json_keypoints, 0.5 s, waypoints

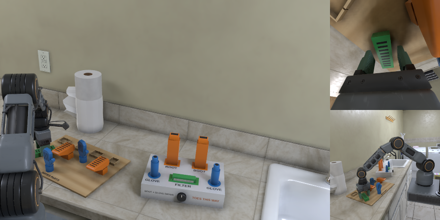R 498 292 36, 0 0 -100, -57 -82 0, 57. Base. Camera -450 -578 809, 85 30 -42, 36 -93 6
{"arm": {"points": [497.7, 292.4, 155.6, 520.3, 324.0, 35.7, 475.9, 260.7, 35.6]}, "base": [0.0, 0.0, 0.000]}

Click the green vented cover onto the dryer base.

{"arm": {"points": [497.5, 292.3, 145.6, 510.0, 309.2, 25.7, 486.3, 275.5, 25.6]}}
